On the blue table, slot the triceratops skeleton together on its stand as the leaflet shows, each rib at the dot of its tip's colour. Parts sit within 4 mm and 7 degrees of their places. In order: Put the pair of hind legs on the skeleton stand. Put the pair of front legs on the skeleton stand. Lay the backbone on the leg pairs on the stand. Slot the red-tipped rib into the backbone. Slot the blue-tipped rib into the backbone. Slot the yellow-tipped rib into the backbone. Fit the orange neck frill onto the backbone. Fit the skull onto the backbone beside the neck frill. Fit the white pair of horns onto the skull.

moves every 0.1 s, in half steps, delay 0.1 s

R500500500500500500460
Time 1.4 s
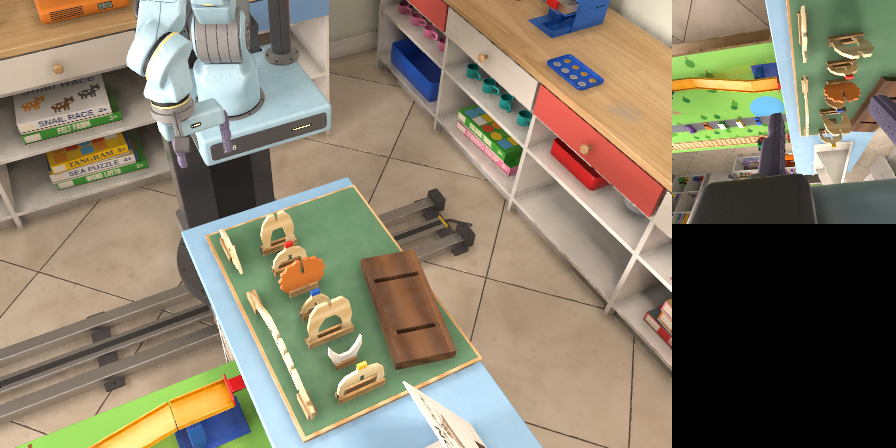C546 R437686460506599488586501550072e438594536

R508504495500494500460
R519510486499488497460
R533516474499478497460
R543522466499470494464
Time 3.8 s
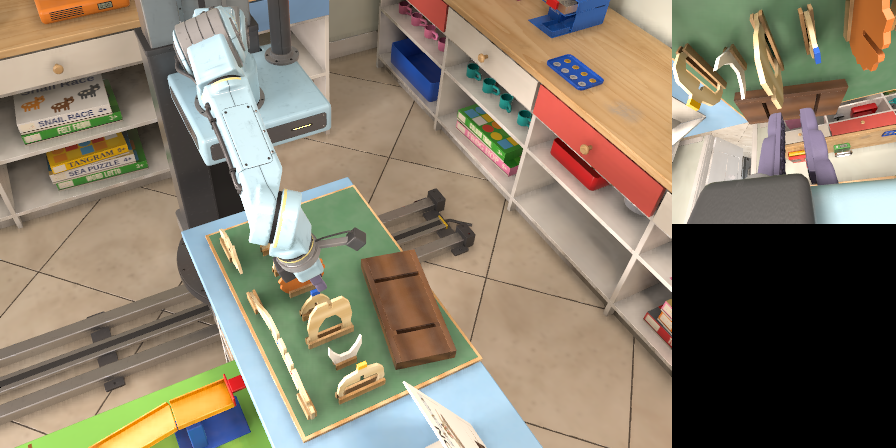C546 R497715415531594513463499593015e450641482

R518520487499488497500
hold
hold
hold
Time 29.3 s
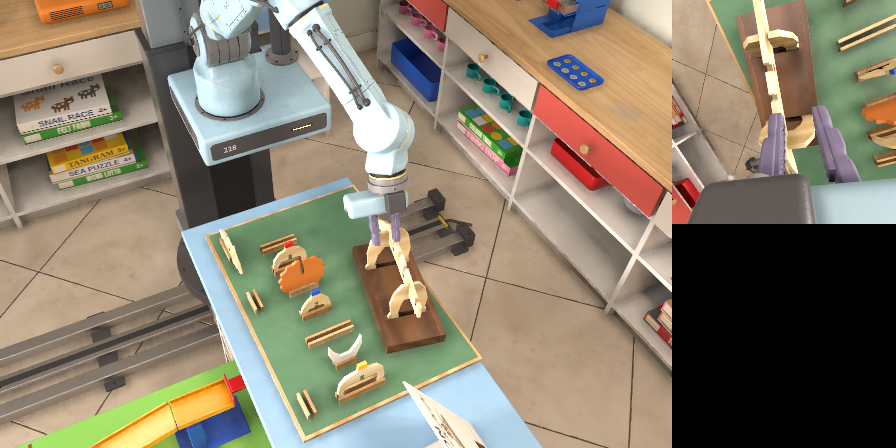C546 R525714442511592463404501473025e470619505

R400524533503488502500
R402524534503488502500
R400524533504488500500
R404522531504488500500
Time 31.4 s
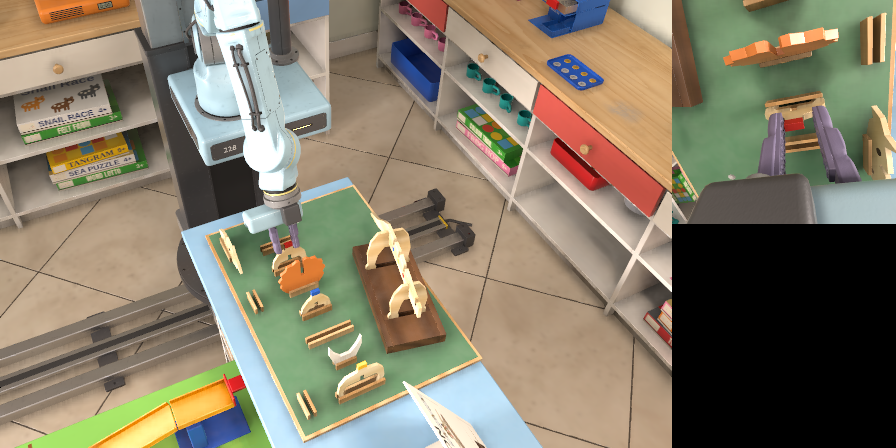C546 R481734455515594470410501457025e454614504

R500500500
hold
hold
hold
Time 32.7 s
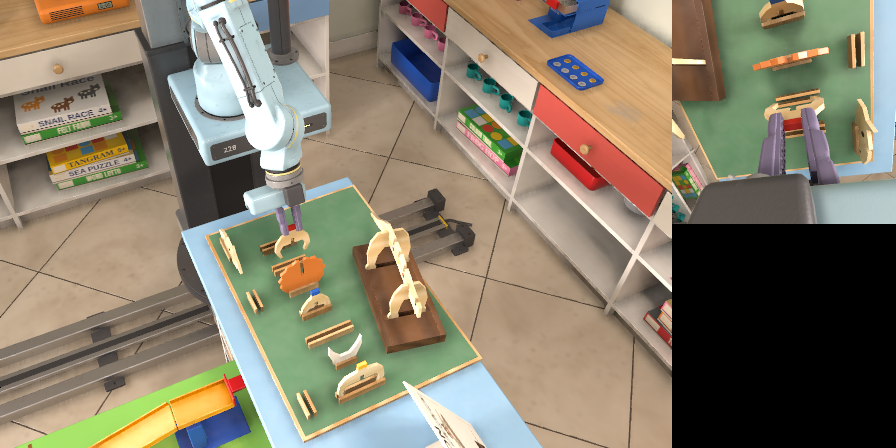C546 R484719453515594470409500458015e443608509

R579444463500508500500
R585456460500510500500
R588462459500510500500
R589464457500510500500
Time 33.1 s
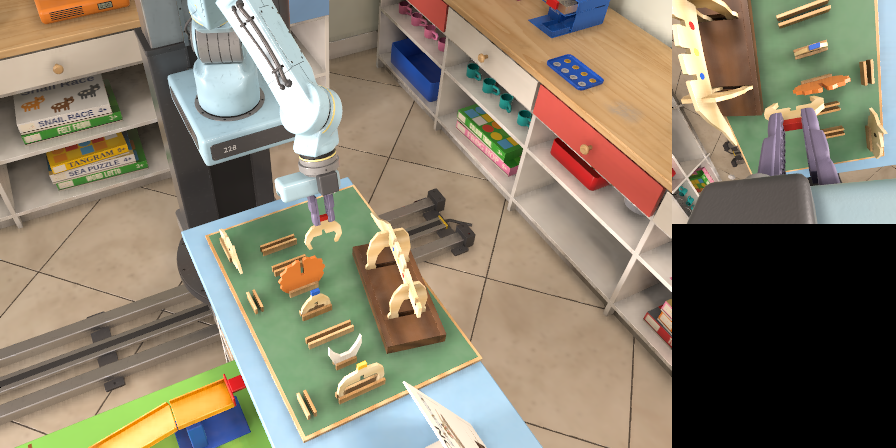C546 R500706446513594469407500463015e448609509

R590466456500510500500
R589472457498512499500
R589482457498512499500
R579512463499508502500e561554468
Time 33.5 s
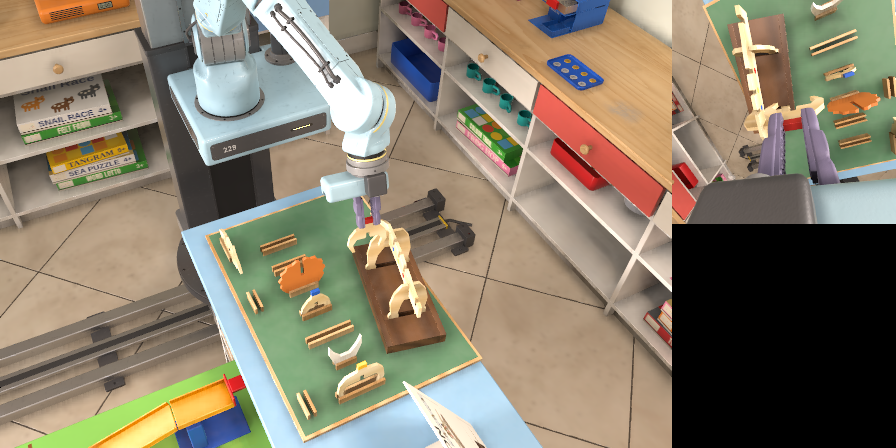C546 R520698437510594468404501471015e461616504

R564534470500506500500e554558468
R541546481498506499500e537546476
R517542492e519528486
R504524498e507510493
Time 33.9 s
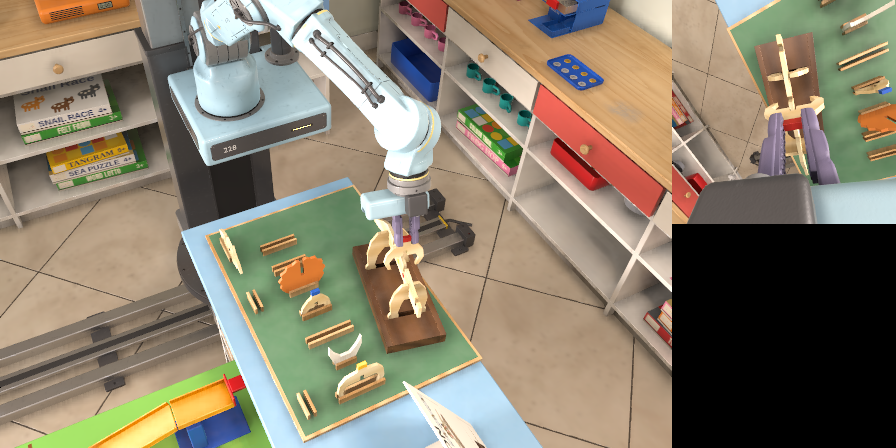C546 R534704430508594468403500477015e472628498

hold
hold
hold
R500510500
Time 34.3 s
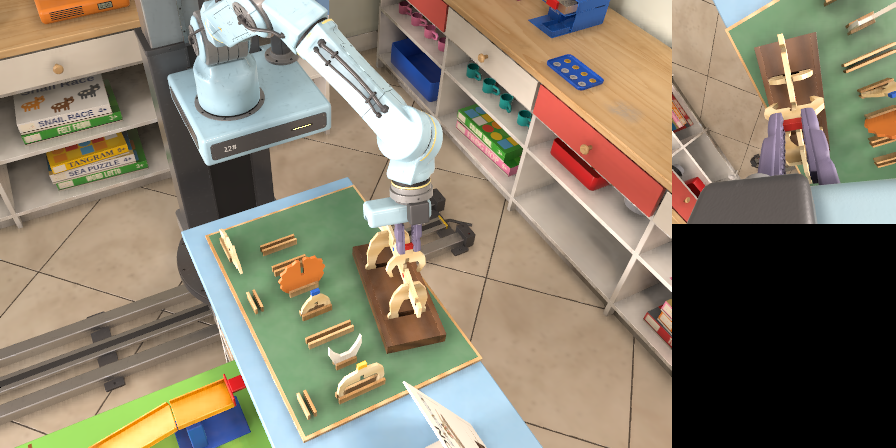C546 R534707430508594467403500477015e473629497

R500520500503500499500
R500522500
R498520499
R499524502
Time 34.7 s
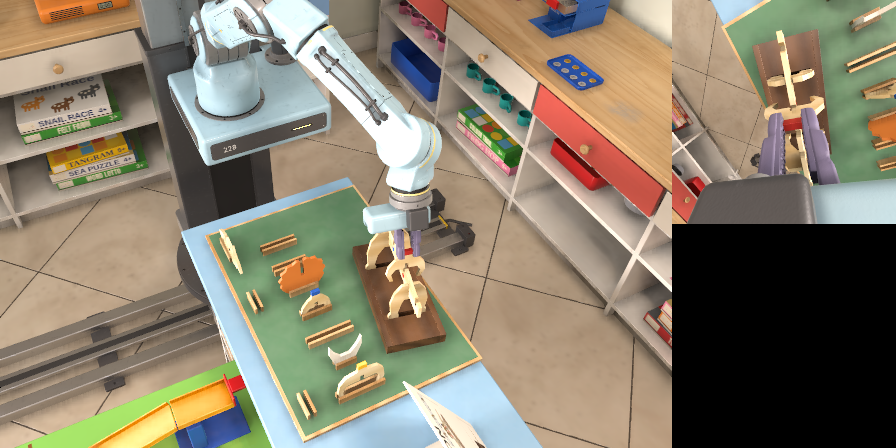C546 R534711430508594468403501477015e473630496

R500528500
R500526500
R500522500
R500514500
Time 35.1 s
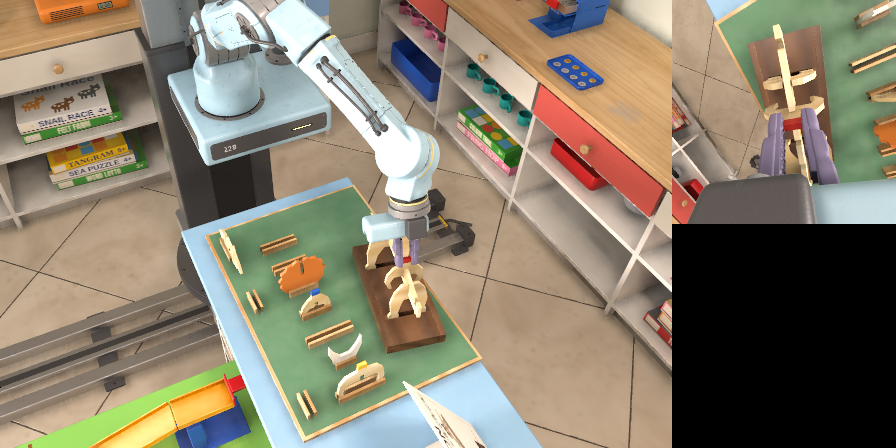C546 R534716430508594468403501477015e474632495

hold
hold
R500504500500500500510
R500504500500500500508
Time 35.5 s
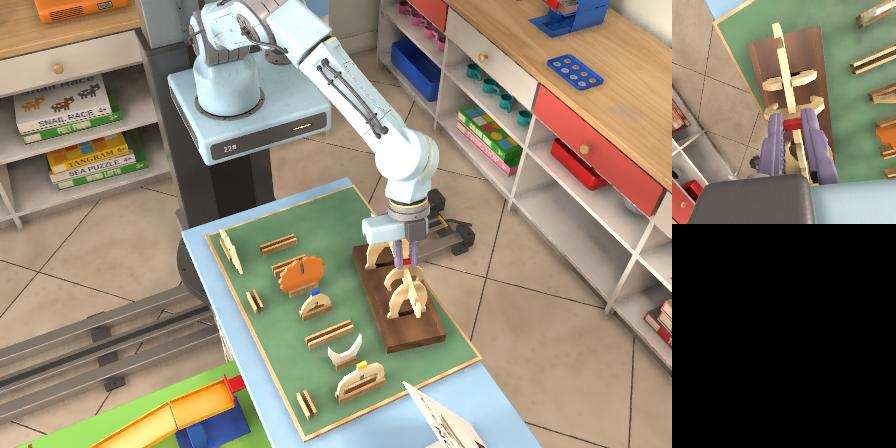C546 R534717430509594468403501477015e474633494

hold
hold
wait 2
R502498501
R503492502
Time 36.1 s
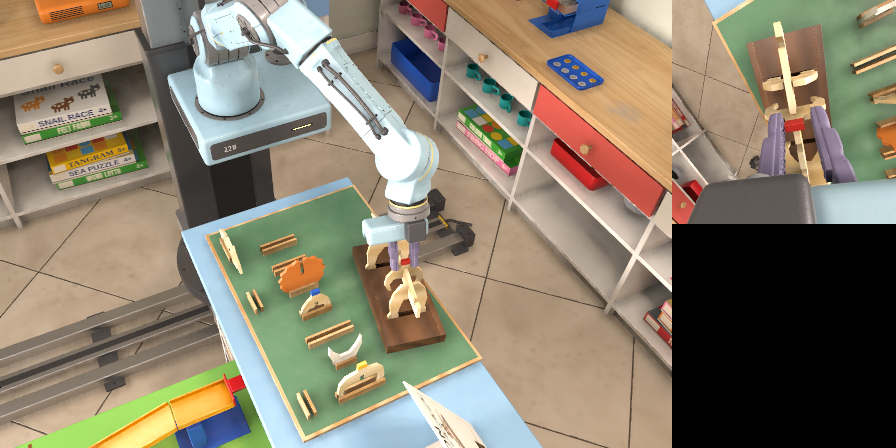C546 R534718430508594468403501477023e474633494

R503476502
R496460500500500500503
R468466498500496500500
R438482496500490500500
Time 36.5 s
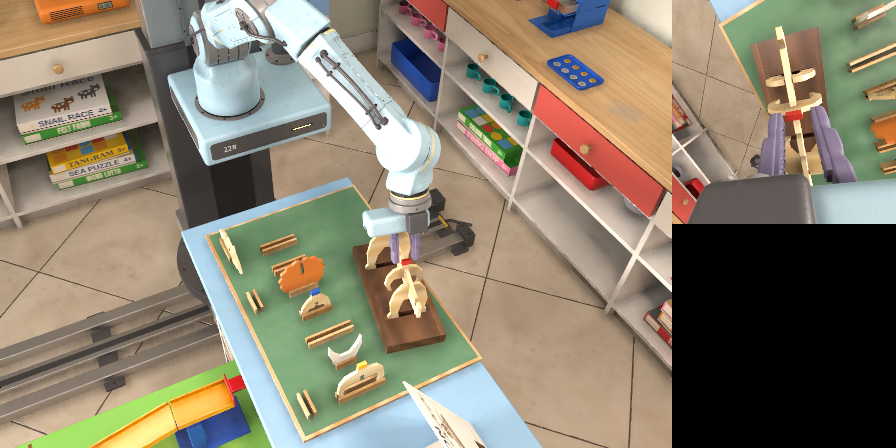C546 R534712430509594468403501476026e474631496

R418510495500486500500
R410532497500486500500
R408544498500486500500
R410544497500486500500e431498485
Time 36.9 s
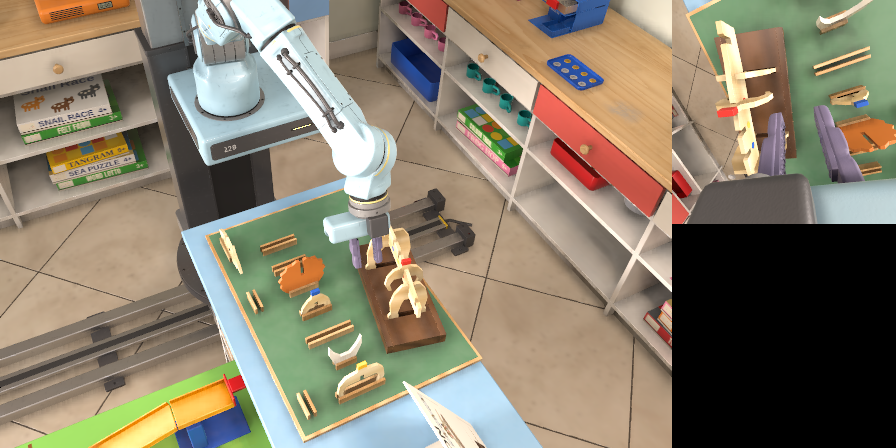C546 R513716429512594469406501466026e458625495

R412544496500486500500
R418544497500488500500
R441538500500490500500
R464532501
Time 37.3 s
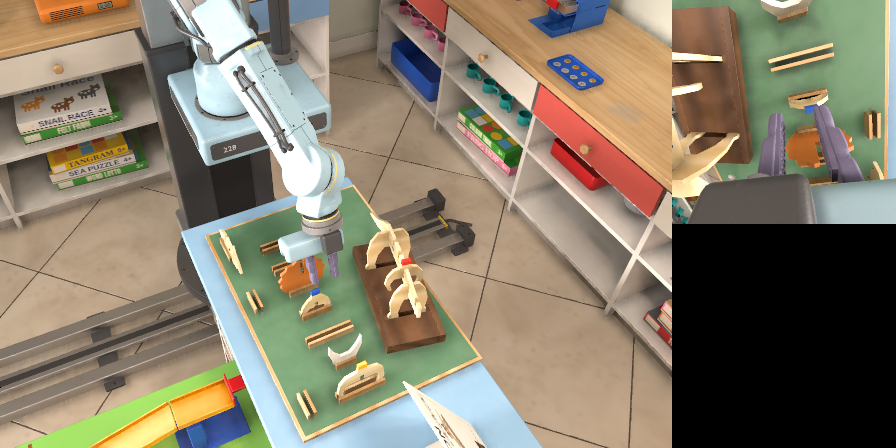C546 R498724429515594470409501458026e448626492

R484520499500498500500
hold
hold
hold
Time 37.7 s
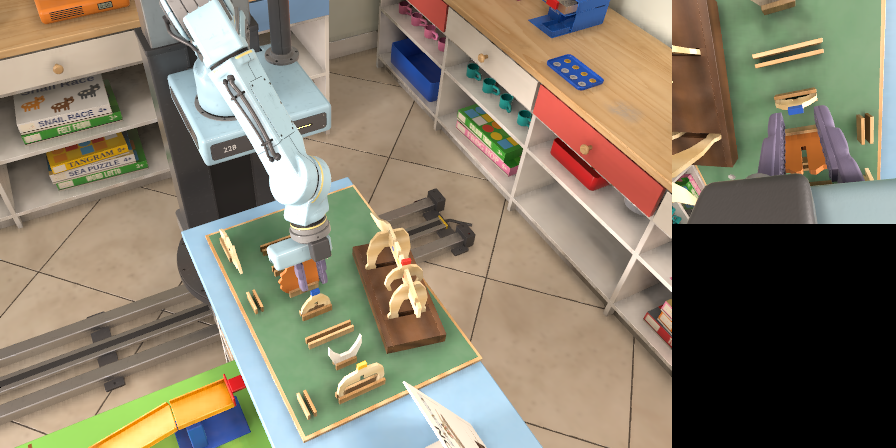C546 R495728428515594470410501456026e445627491

R501516498
R501534498502500501500
R499540497
R497532498
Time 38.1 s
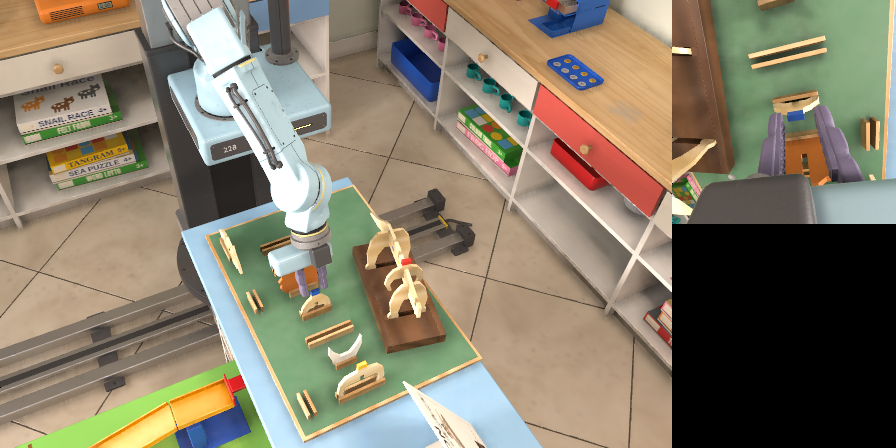C546 R495733428515594471410501456026e447629489

R497518501
hold
hold
R500500500500500500474
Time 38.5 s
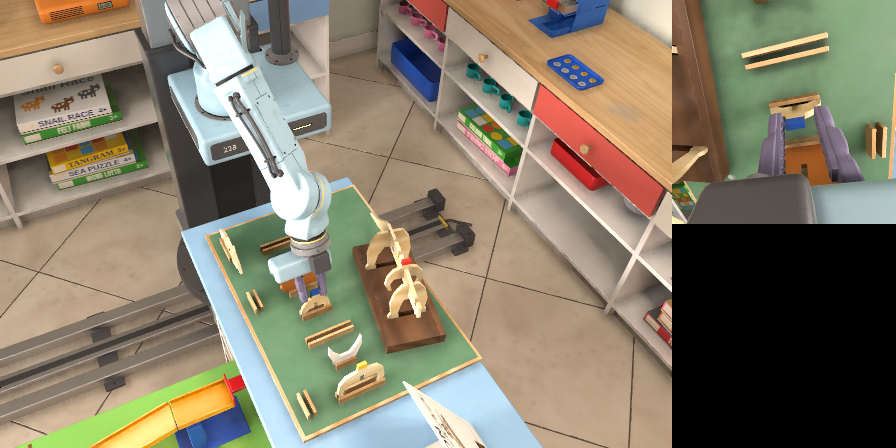C546 R494736428515594471410501456026e448631488

hold
hold
hold
hold
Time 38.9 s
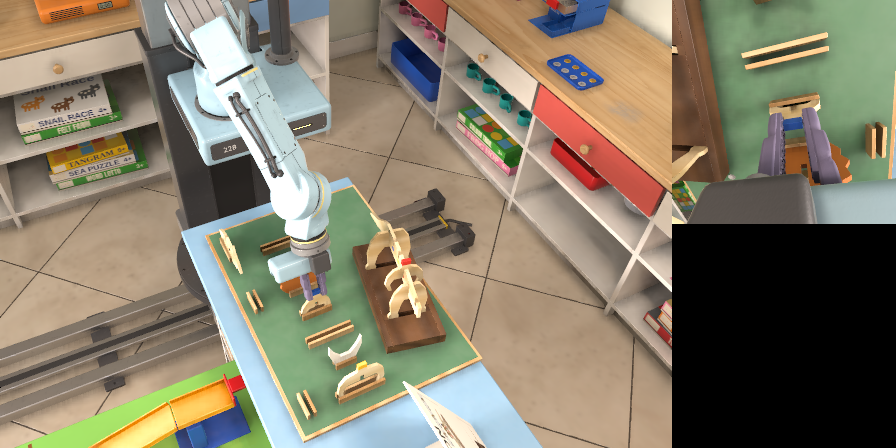C546 R494736428515594471410501456016e448631488

hold
hold
hold
R498480499
R502460501
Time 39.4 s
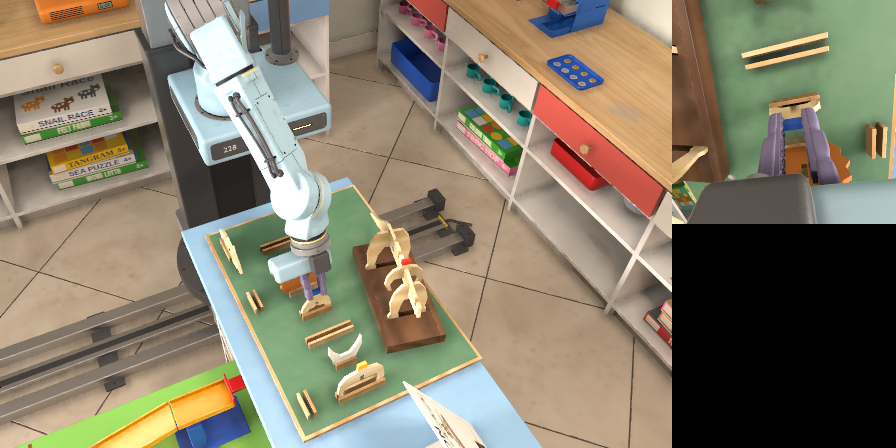C546 R494736428515594471410501456015e448631488

R515446507500502500500
R530442512500506500500
R551432521500508500500e524466532
R564428529499510502500e534466536
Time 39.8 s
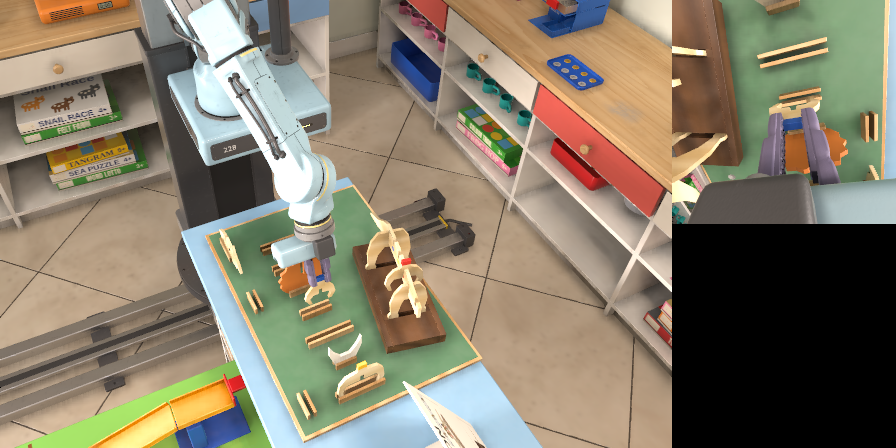C546 R497725429514594470409501458015e448626492

R574426533499512502500
R574428533500512500500
R574430533500512500500
R574436533500512500500
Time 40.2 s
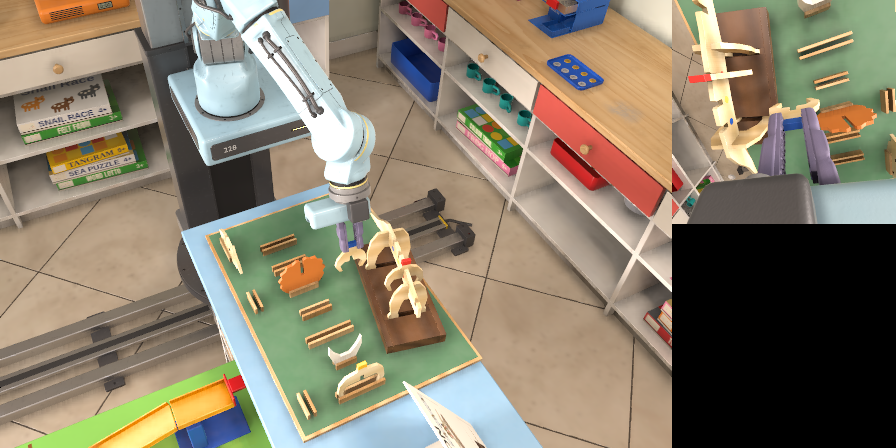C546 R512710436511594469406500466015e456619500

R575460534500512500500
R570490531500512500500
R548522521500508500500
R521536509500504500500
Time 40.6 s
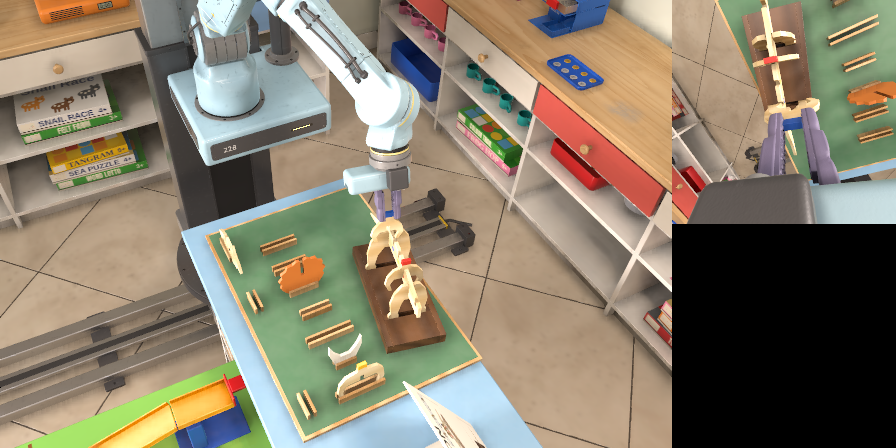C546 R528701443508594468403500475015e467617506

R503526502
R500510500
hold
hold
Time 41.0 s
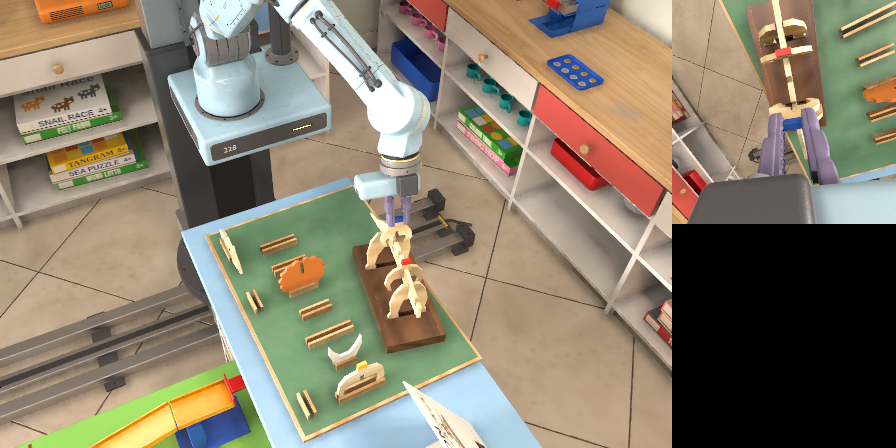C546 R531706445508594467403500477015e470619505

R500510500501500498500
R497520501
R498524499501500498500
R500520500
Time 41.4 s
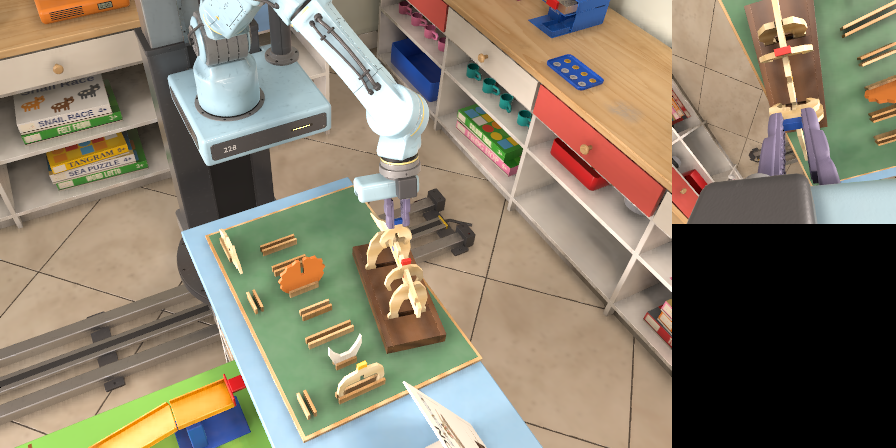C546 R530708445508594468403501477015e470619505

R500522500
R500528500
R500530500
R500524500
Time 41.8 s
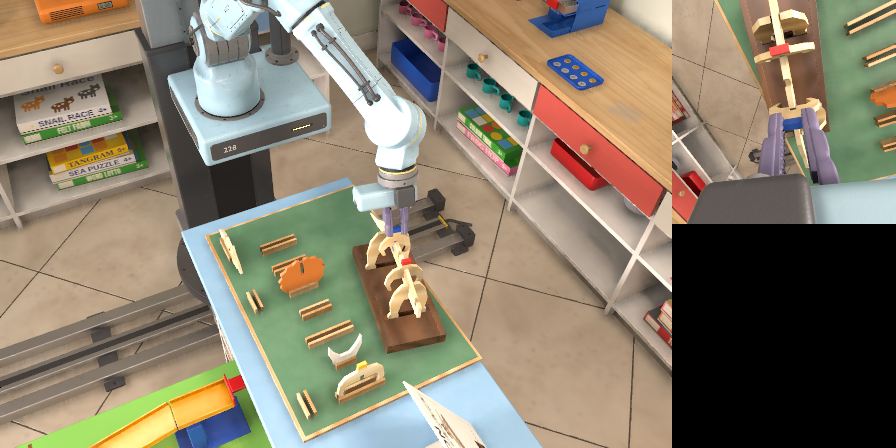C546 R530713444509594468403501477015e471621503

R499512502
Re494502494
hold
hold
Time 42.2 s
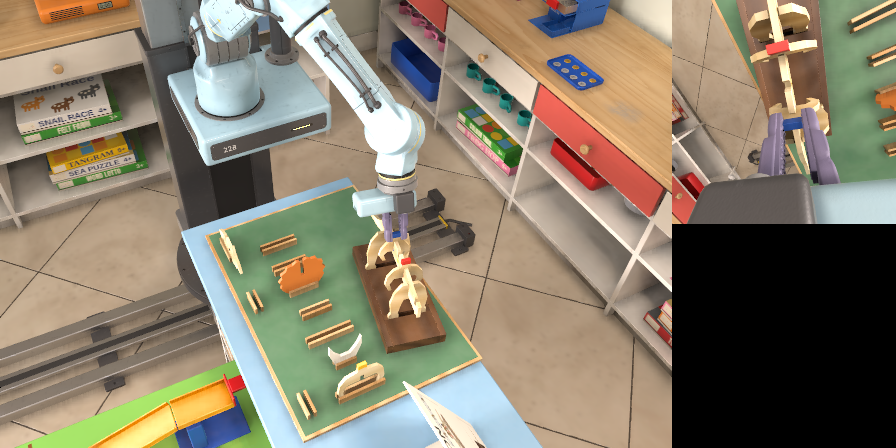C546 R530716445509594468403501476015e472622502

R500504500500500500510
R500504500500500500508
hold
hold
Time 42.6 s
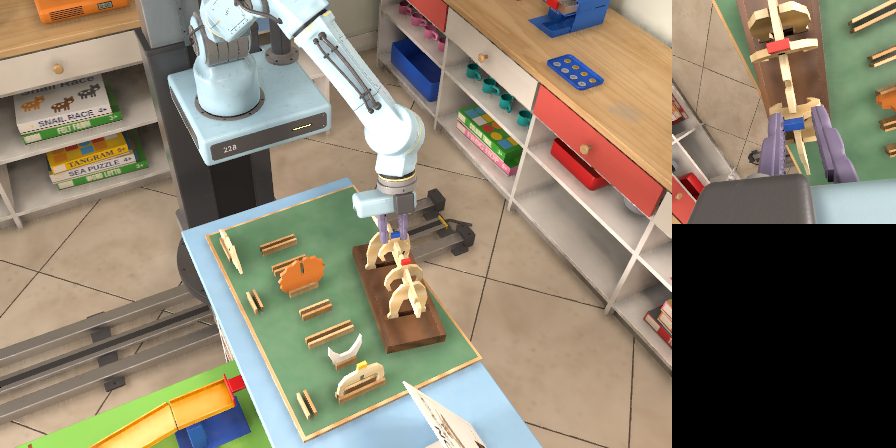C546 R530716445509594468403501476025e472623502

hold
hold
R501498498
R503492499
R503474499
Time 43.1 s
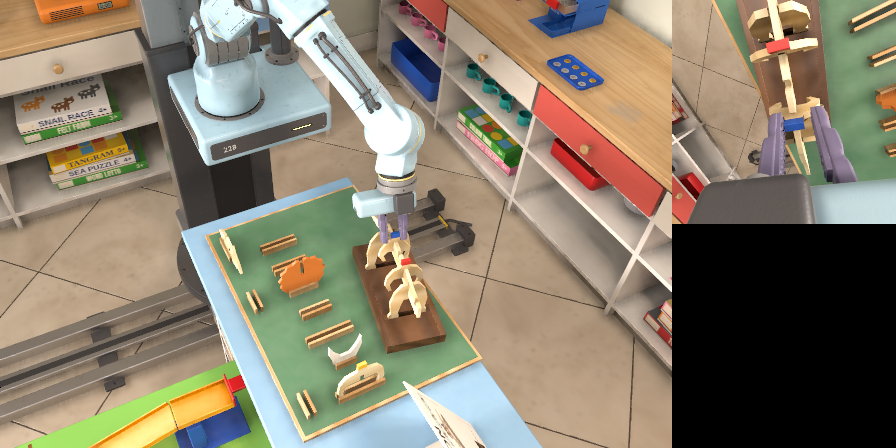C546 R530716445509594468403501476024e471623502

R499458494
R489466462498496499500
R478486424496492500500
R472506399494488498500
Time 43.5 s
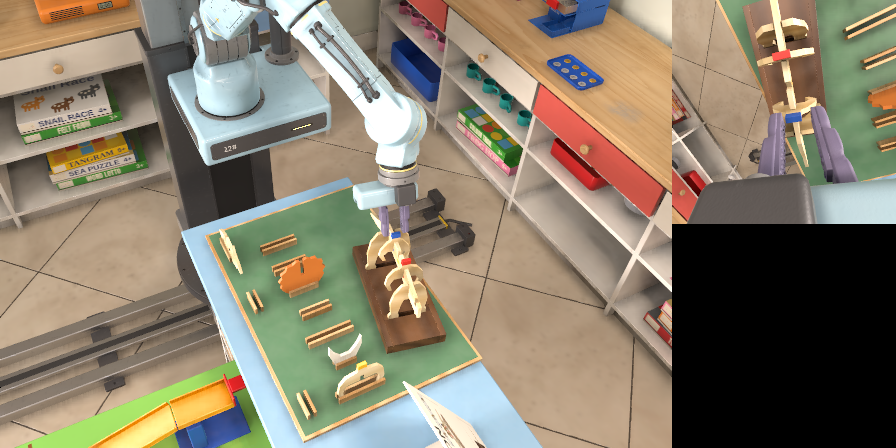C546 R530710442510594467403501475024e469621502

R471514398494488498500
R470518395492490497500
R469520392492490497500
R470520395492488497500
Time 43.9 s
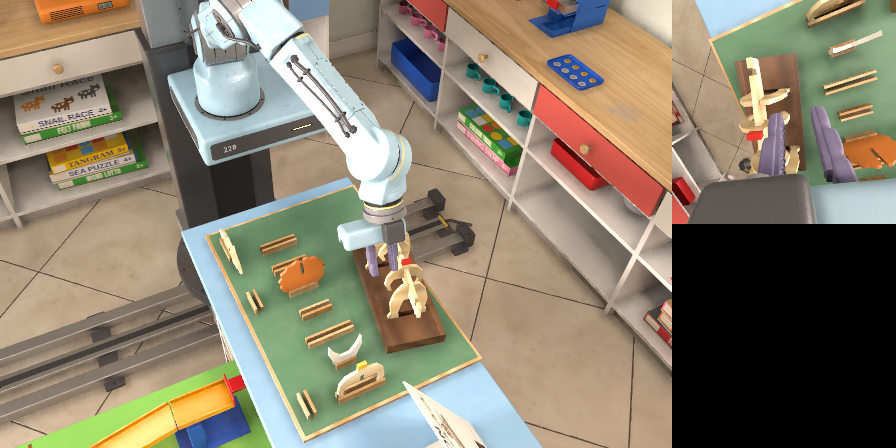C546 R524712420513592464405501467024e465632491

R471520398492488497500
R471524398492490497500
R476530408494490498500
R482536436494492498500
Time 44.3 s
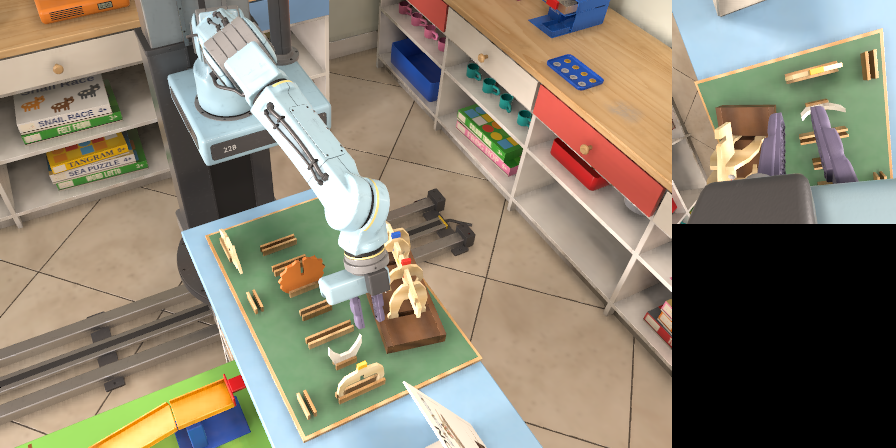C546 R516717395518590461409501459024e462653479

R489536465
R495522485
hold
hold
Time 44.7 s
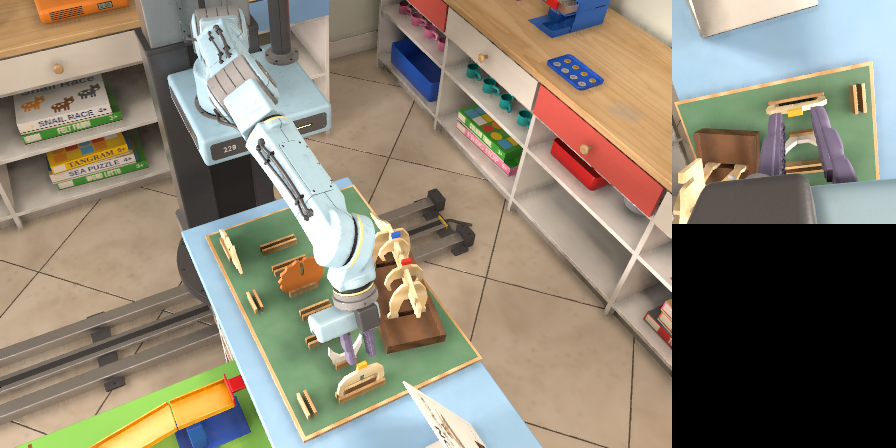C546 R514723388520589460410500456024e462660476

hold
R503518499
R504534498
R501540498
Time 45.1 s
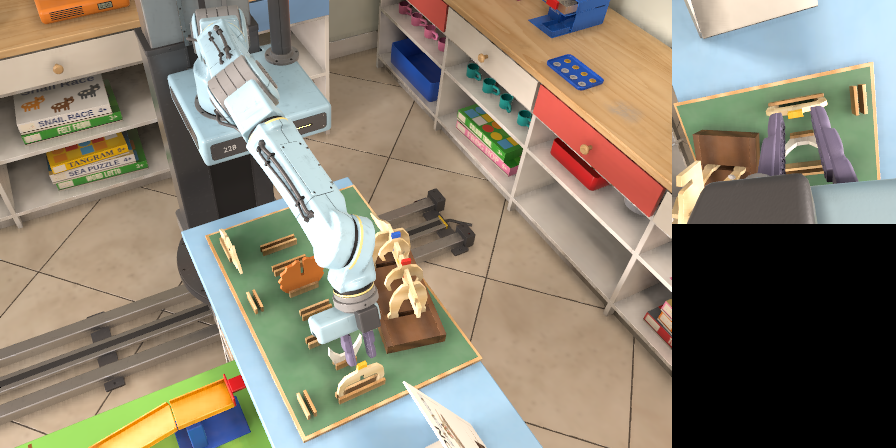C546 R514724388520589459410500456024e462661476

R498534499
R498518499
R498508499
hold
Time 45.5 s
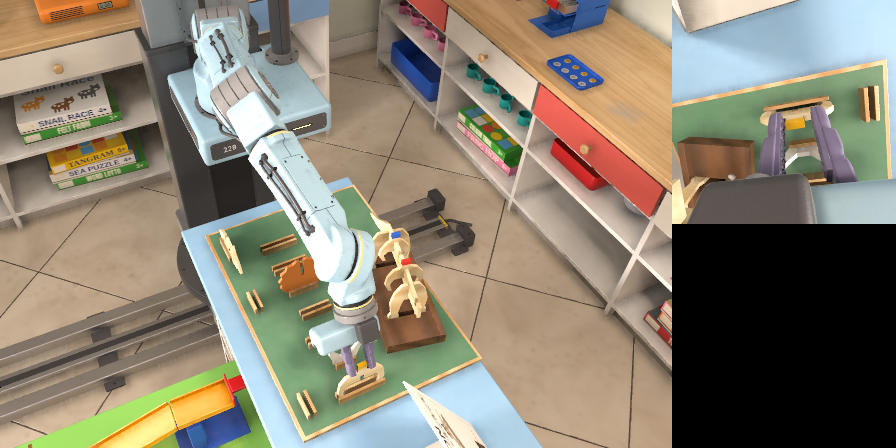C546 R515731387520589460410500456024e463665475

R500500500500500500476
R500500500
hold
hold
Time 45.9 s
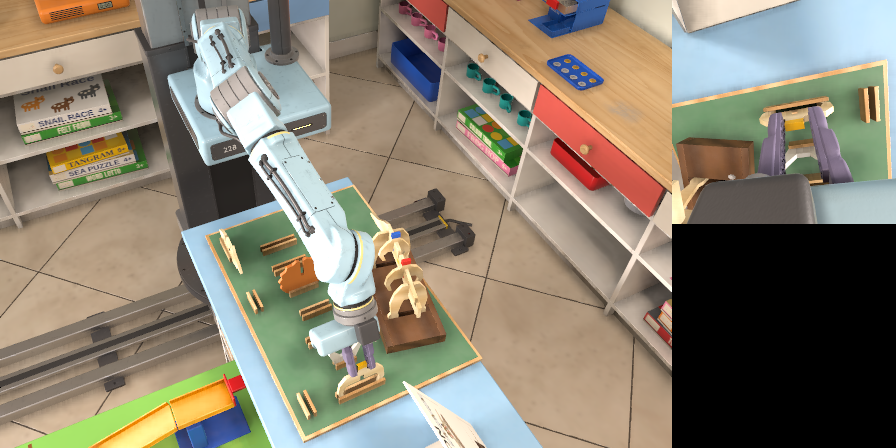C546 R514731387520589459410500456017e463665475

hold
hold
hold
hold
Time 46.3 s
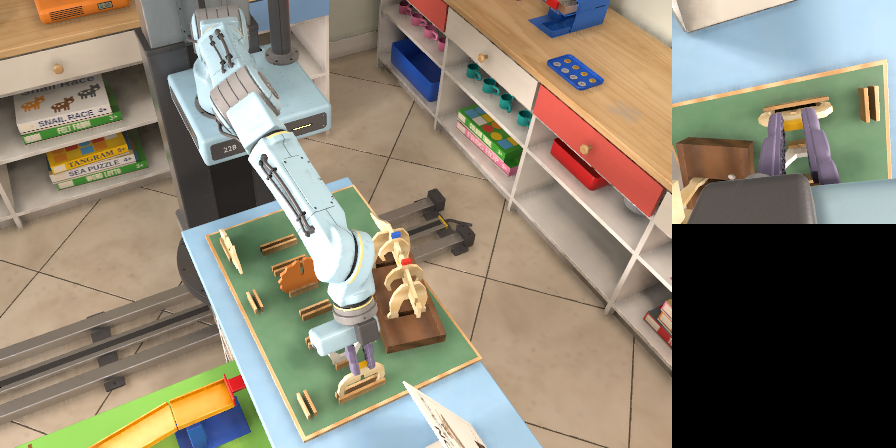C546 R514731387520589459410500456016e463664475

R500480500
R500460500
R502438501e496474507
R502428504e496466509
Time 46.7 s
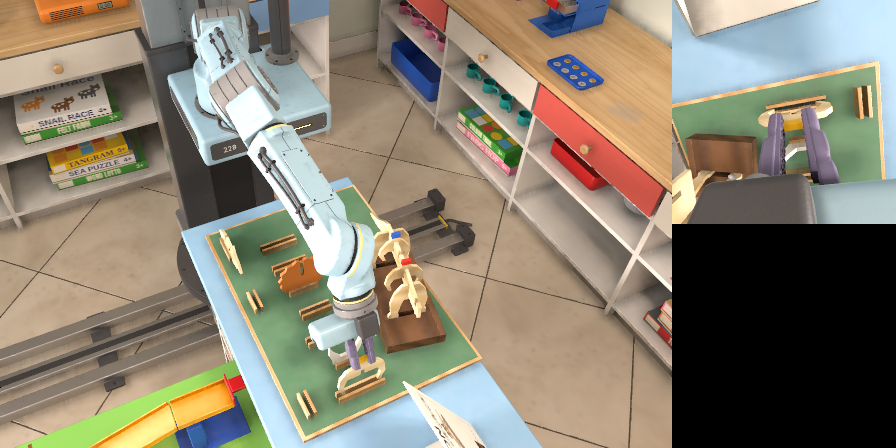C546 R514726388520589459410500456016e462662476

R506416520502504501500e497444519
R515408540500506500500e498422529
R524416563500508500500e497408541
R529430578502510501500e500406548
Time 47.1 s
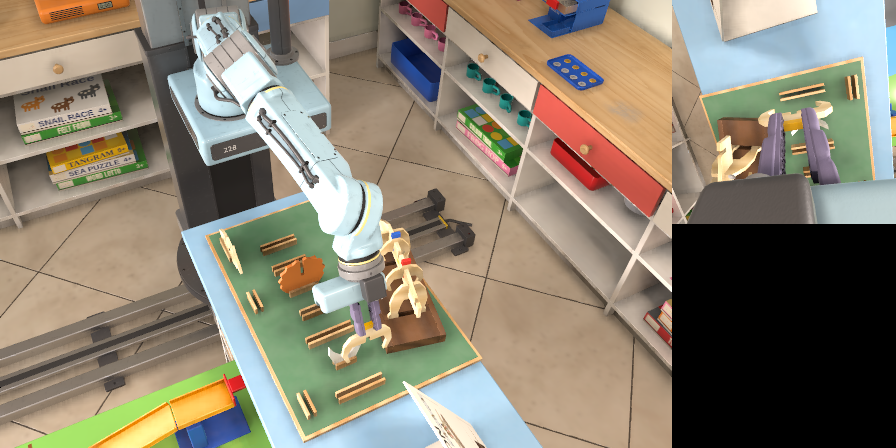C546 R517707393519589459409500459016e462650480

R531444589502510501500
R535456594500510500500
R537464595500512500500
R535466596502512501500
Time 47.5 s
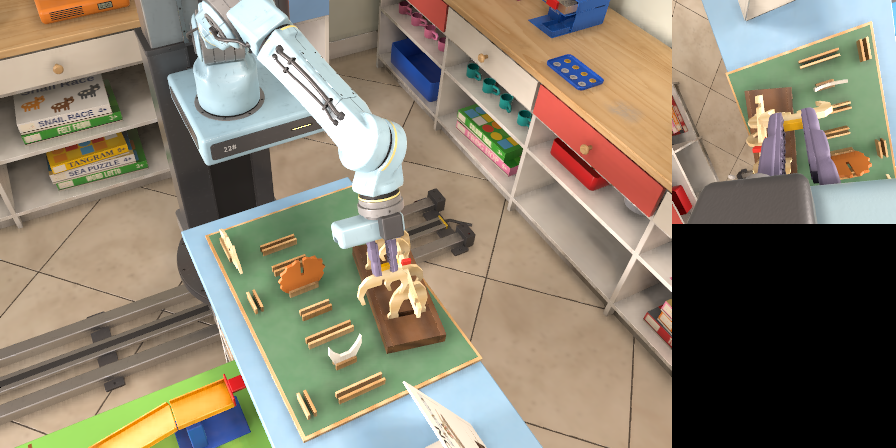C546 R524696413515589457406500467016e462631491

R534478598502512501500
R533498590501510503500
R528534571502508501500
R517562547500506500500
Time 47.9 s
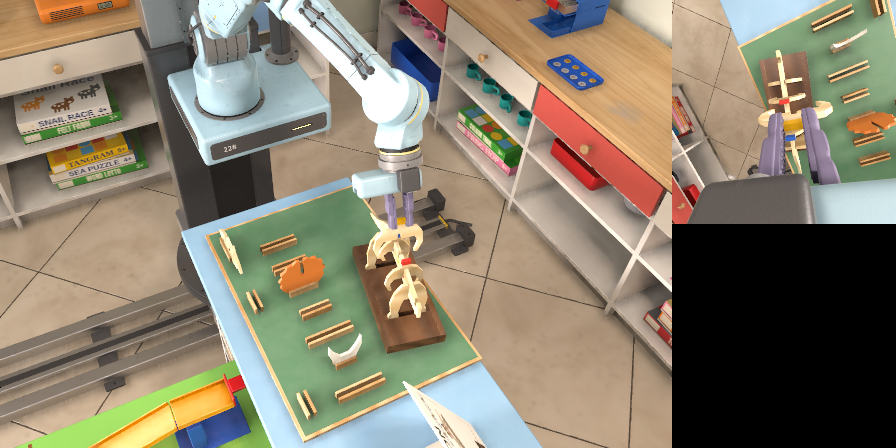C546 R531693433511589456403500475016e467618504

R508568522
R503552507
R500528500
R500510500
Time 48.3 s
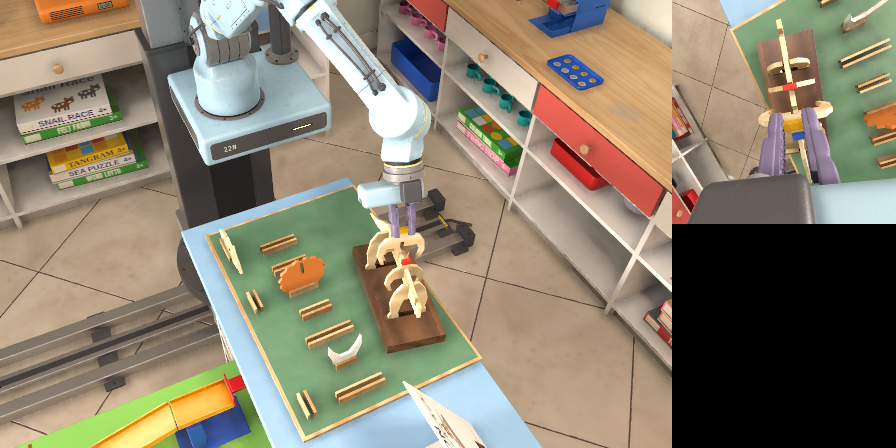C546 R532706437510589456403500477016e472620505

hold
hold
R499510497
R499518497502498501500e496512488
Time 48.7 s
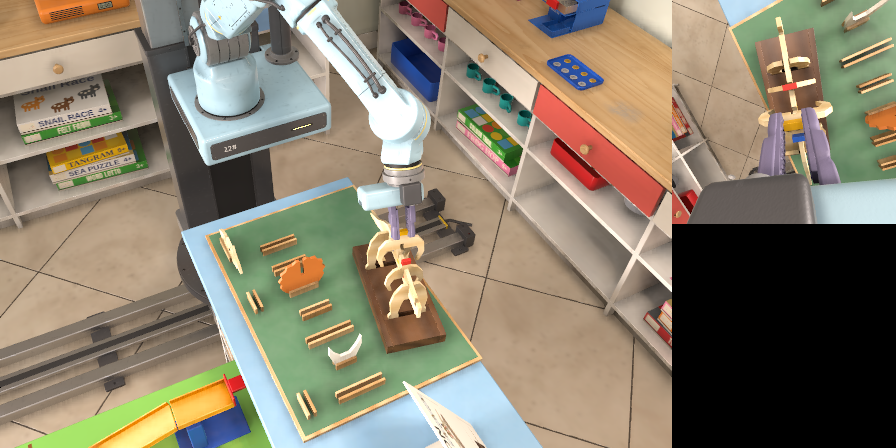C546 R532706437510589456403500477016e473620505

R501522498
R500520500
R502522501
R500528500
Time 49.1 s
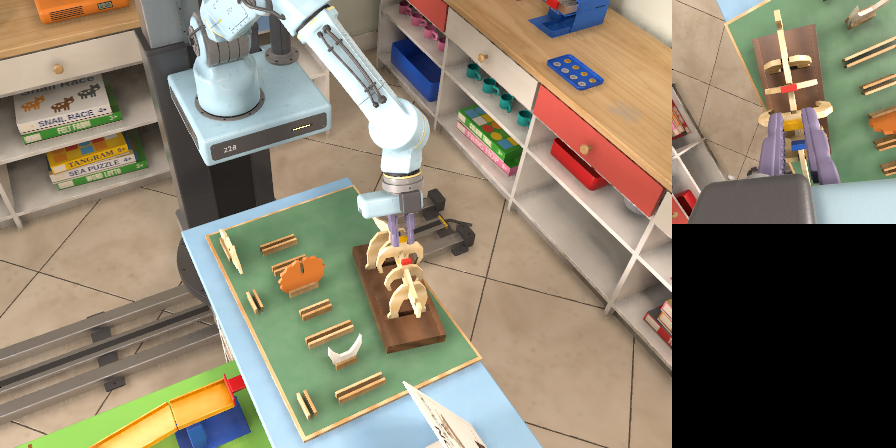C546 R533711437510590457403499476016e473622503

R500528500
R499522502
R499512502
hold
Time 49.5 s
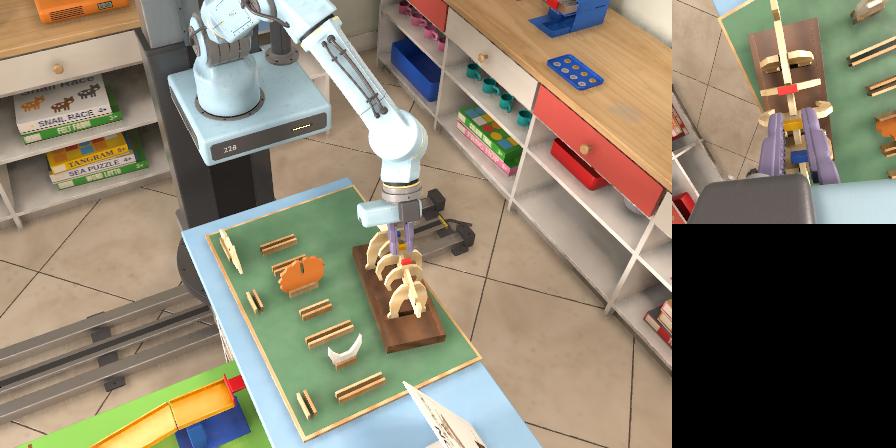C546 R533716437510590457403499476016e475625502

R500504500500500500500
hold
R500504500500500500510
R498504499500500500507
hold
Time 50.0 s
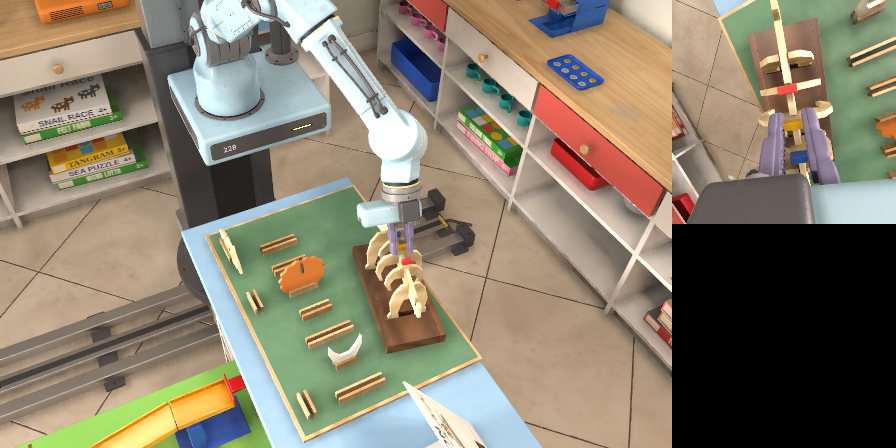C546 R533716437510589456403499476016e475624502

R498502499
hold
hold
R500500500
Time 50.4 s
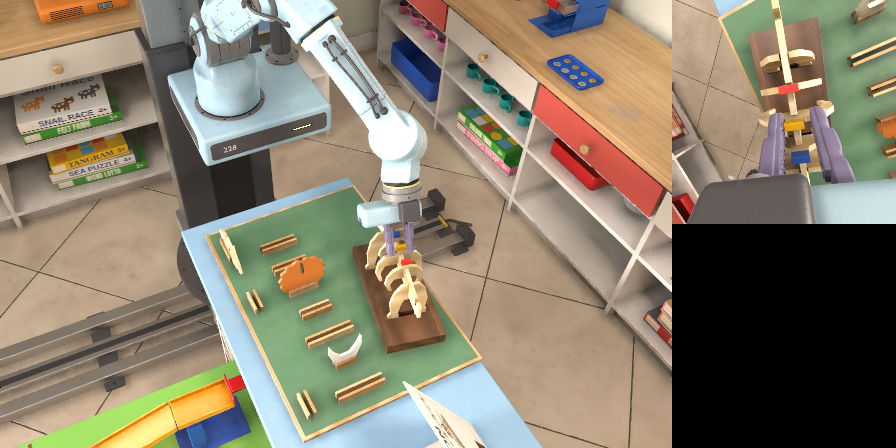C546 R533716437511589456403500475023e475625502

R503494499
R501474498
R497456501500496500492
R484462502500484500500
